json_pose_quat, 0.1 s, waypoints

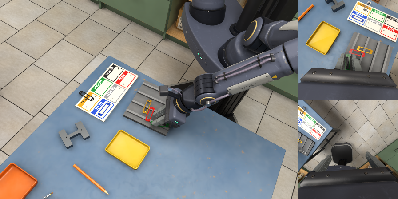R 421 -172 288, 0 0 -100, 0 -100 0, 110. L 454 298 52, 45 -22 -87, -43 -90 0, 23. Camera 701 684 811, -27 -50 -82, -94 32 11
{"right": {"position": [0.421, -0.172, 0.288], "rotation": [0.001, 1.000, 0.000, -0.001], "gripper": 0.110}, "left": {"position": [0.454, 0.298, 0.052], "rotation": [0.059, 0.942, -0.214, 0.253], "gripper": 0.023}}

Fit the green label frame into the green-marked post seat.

{"right": {"position": [0.421, -0.173, 0.288], "rotation": [0.000, 1.000, 0.000, -0.001]}, "left": {"position": [0.454, 0.299, 0.050], "rotation": [0.056, 0.943, -0.207, 0.254]}}
